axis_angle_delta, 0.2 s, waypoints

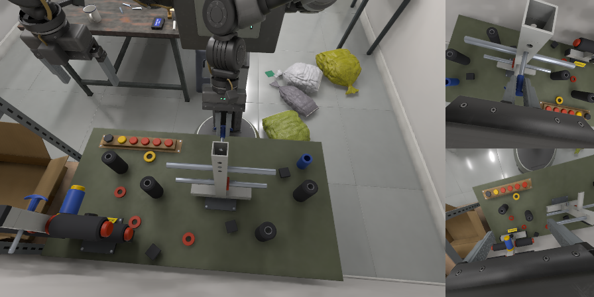R 472 -313 517, 0 0 -100, 0 100 0, 110. L 507 6 369, 50 0 -87, 0 -100 0, 15. Base. Camera 823 27 884, -45 -3 -89, -7 100 0

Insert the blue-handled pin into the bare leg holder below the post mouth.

right position: 0.0 0.0 0.0
left position: 0.1 0.0 0.0; rotation: -0.44 -0.88 -0.15 0.1; gripper: 0.0
base: 0.0 0.0 0.0
